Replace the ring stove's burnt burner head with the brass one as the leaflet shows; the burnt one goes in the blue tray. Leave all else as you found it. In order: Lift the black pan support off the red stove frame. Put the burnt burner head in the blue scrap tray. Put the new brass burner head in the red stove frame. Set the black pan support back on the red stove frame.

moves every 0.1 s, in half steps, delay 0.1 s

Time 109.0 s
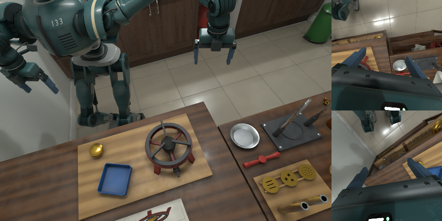C556 R370620365500600500599500490110e297580372 L537618385500600500599500489110e501567452

hold
B500501501
B502505505
B504511511
B505516516
B506521521
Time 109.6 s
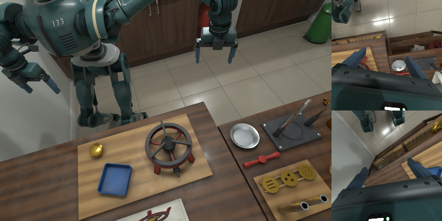C556 R373620364500600500600500491110e300580370 L539617386500600500600500490110e503567452

B508525526
B509529530
B510533533
B510535535
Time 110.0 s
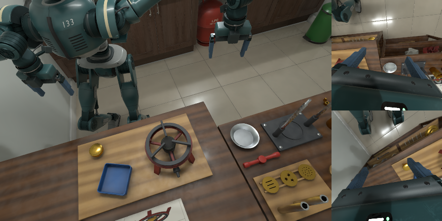C556 R389620360500600500600500499110e316580361 L554618394500600500600500498110e513567458

B511537537
B511538538
B511538538
B511537538
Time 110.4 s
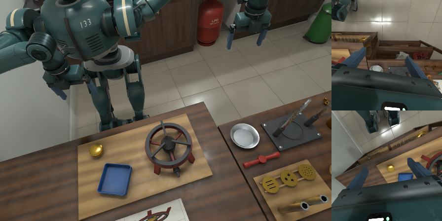C556 R414620356500600500600500509110e341580349 L574618408500600500600500508110e526567467

B511536536
B510534534
B509532531
B508528529
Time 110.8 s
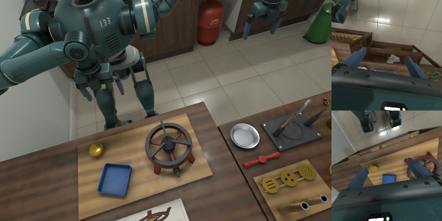C556 R439620355500600500598500520110e367580340 L593618424500600500598500519110e539567477

B507524524
B506519519
B505514514
B503508509
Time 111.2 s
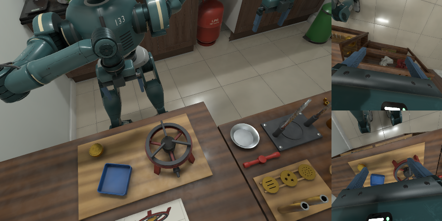C556 R457620356500600500596500527110e386580336 L604618436500600500597500526110e547567485

hold
hold
hold
hold
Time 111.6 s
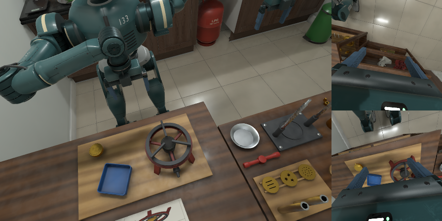C556 R460620356500600500596500529110e390580335 L606618438500600500596500528110e548567487

hold
hold
Le505518505
Le507528507
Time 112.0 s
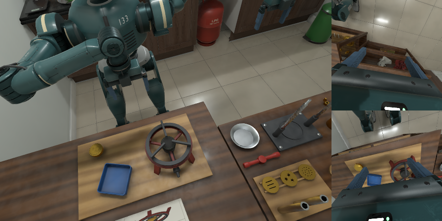C556 R460620356500600500596500529110e389580335 L606618438500600500596500528110e548567487

R500500500500500500472 L498502498500500500460e507528505
R493506491 L489502490500500500460e502510502
R485512478 L477504478500500500460e498496502
R474524460 L454506457500500500460
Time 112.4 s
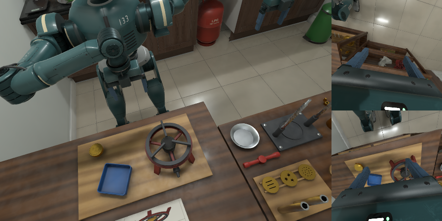C556 R459621355500600500596500529096e389581335 L605618437500600500596500528093e549572488

R464532444 L434508438500500500460
R455538433 L424510426500500500460
R454538429 L422512424
R454540429 L420512424
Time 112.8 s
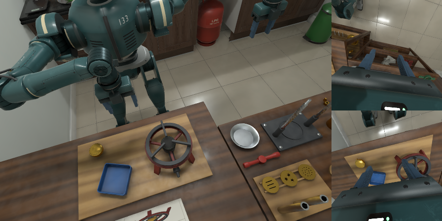C556 R451627343500600500596500529082e379585334 L591620424500600500596500528057e549571487

R454540431 L420512424
R454540431 L420512424
R455538431 L420512424
R457536433 L420512424
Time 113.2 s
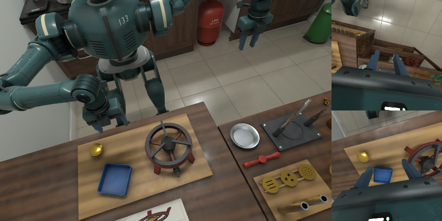C556 R442636328500600501596500529082e369591334 L574622408500600500596500528040e554573482

R460534440 L420512424500500500500
R470526455 L422512424e554600409
R482516471 L426514427
R490508484 L426514427500498502500e531622373
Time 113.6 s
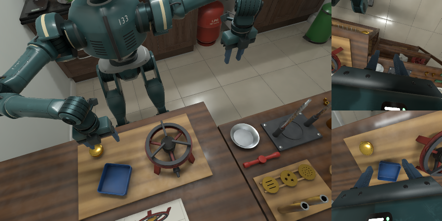C556 R435642317500600501596499529082e362595335 L557625392501600500596500528040e563586467

L422514424e514576379
L418510421e503532385
L418510423e494512390
L420512424e489506397
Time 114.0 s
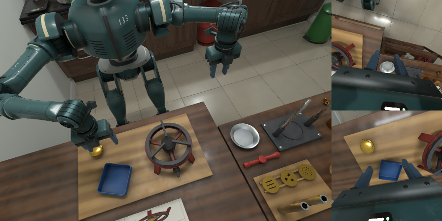C556 R434643315500600500596500528082e362595335 L540627376500600500596500529040e567604442

L420512424e482494400
L420512424e477480406
L420512424e476468416
L420512424e468462414
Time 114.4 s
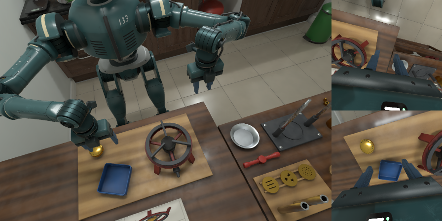C556 R434643315500600500596500528082e362595335 L523629360500600501596499528040e564603420

L420512424e463458418
Re500498498 L420512424e455460419
Re500498498 L422510424e447474420
L424512426e439492420
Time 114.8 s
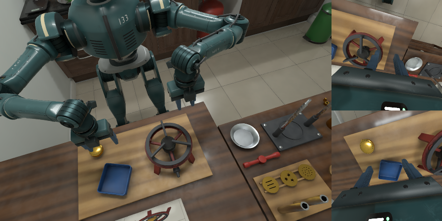C556 R434643315500600500596500528082e362595335 L506632344501600501596499529040e556594401

L426514429
L438516440
L452522455
L472528472
